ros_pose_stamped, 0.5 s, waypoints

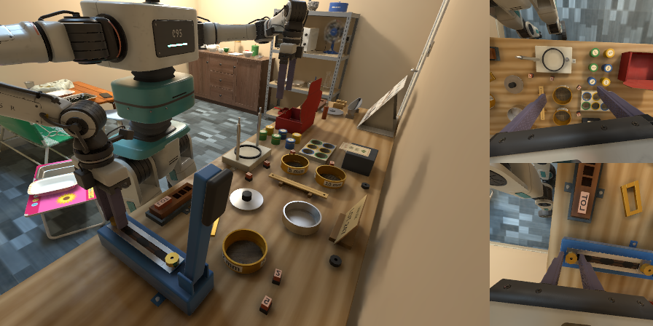R 221 -410 82, 0 0 -100, 99 -17 0, 38. L 458 224 288, 0 0 -100, 0 100 0, 128. Base. Camera 658 -700 524, -30 80 -52, 92 38 5
right_pose: {position: {x: 0.2208, y: -0.4098, z: 0.0823}, orientation: {x: -0.765, y: -0.644, z: 0.000, w: 0.002}}
right_gripper: {position: 0.0376}
left_pose: {position: {x: 0.4579, y: 0.2243, z: 0.2880}, orientation: {x: 0.000, y: -1.000, z: 0.000, w: 0.000}}
left_gripper: {position: 0.1280}
base: {forward: 0.0000, left: 0.0000, turn_left: 0.000}

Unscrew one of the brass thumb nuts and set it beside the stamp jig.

right_pose: {position: {x: 0.2208, y: -0.4100, z: 0.0822}, orientation: {x: -0.794, y: -0.608, z: 0.000, w: 0.003}}
right_gripper: {position: 0.0226}
left_pose: {position: {x: 0.4578, y: 0.2242, z: 0.2879}, orientation: {x: 0.000, y: -1.000, z: 0.000, w: 0.000}}
